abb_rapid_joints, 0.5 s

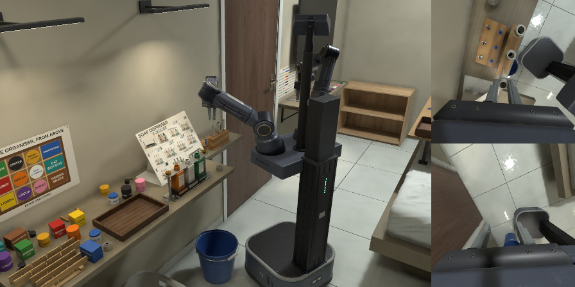R joints 34 15 8 95 -22 63 70, 402 -440 196, 0 0 -100, -100 -4 0, 55. L joints -129 -40 -106 98 -57 85 -20, 453 270 207, 0 0 -100, -82 -57 0, 19. Torso joints 580. Base. Camera -1305 1409 982, 76 -50 -41, -56 -83 -2
T_ROB_R: MoveAbsJ [33.8,15.0,8.2,94.7,-22.3,63.1,70.4], vmax, fine, tool0;
T_ROB_R: g_MoveTo 55.1;
T_ROB_L: MoveAbsJ [-128.9,-39.8,-105.6,97.8,-57.0,85.0,-20.1], vmax, fine, tool0;
T_ROB_L: g_MoveTo 18.7;
Set_torso [580.0];
Set_base [0.0,0.0,0.0];

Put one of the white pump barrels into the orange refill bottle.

T_ROB_L: MoveAbsJ [-110.1,-27.7,-93.6,96.7,-46.8,89.7,-24.3], vmax, fine, tool0;
T_ROB_L: g_MoveTo 0.0;
Set_base [0.1,0.0,0.0];
